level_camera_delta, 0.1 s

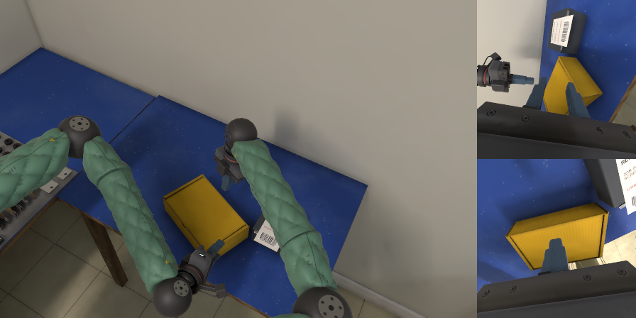R 8 1004 695, -17 98 -14, 61 0 -79, 0. L -12 999 481, 46 44 77, -26 89 -36, 35. Base. Camera 1154, 4 78 62, 100 -5 0

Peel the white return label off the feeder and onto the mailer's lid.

R501499498501500500501 L552505491510497493500 B500500500
